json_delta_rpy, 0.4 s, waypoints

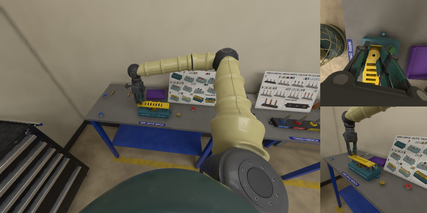R 718 -286 135, -1 0 -100, 59 -81 -1, 24. Base. Head -35 45. Camera 117 -47 702, 58 -40 -71, -57 -82 0

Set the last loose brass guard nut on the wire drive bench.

{"arm": {"position": {"x": 1.5, "y": 0.8, "z": 11.8}, "rotation": {"roll": 0.2, "pitch": 0.1, "yaw": -2.0}, "grip": 0.17}}
